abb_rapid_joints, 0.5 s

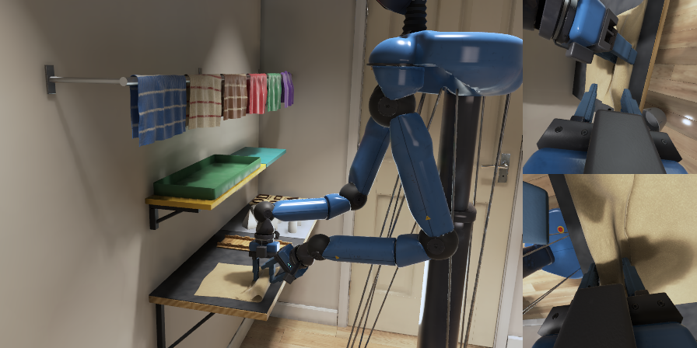R joints -28 12 77 8 -88 -61, 449 19 780, -4 14 -99, 100 -2 -5, 45. L joints -11 -29 111 23 -33 -103, 407 102 842, 72 -36 -60, -64 1 -77, 45. Torso joints 723. Base. Camera 106 1441 1468, 24 -95 -22, -97 -25 2
T_ROB_R: MoveAbsJ [-28.1,12.1,77.5,8.5,-87.9,-60.6], vmax, fine, tool0;
T_ROB_R: g_MoveTo 44.6;
T_ROB_L: MoveAbsJ [-11.3,-28.5,111.5,23.3,-32.7,-103.2], vmax, fine, tool0;
T_ROB_L: g_MoveTo 45.1;
Set_torso [722.8];
Set_base [0.0,0.0,0.0];

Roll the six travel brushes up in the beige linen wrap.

T_ROB_R: MoveAbsJ [-25.6,19.2,67.9,13.8,-96.0,-62.3], vmax, fine, tool0;
T_ROB_R: g_MoveTo 41.8;
T_ROB_L: MoveAbsJ [-14.3,-29.1,110.1,19.7,-27.5,-99.5], vmax, fine, tool0;
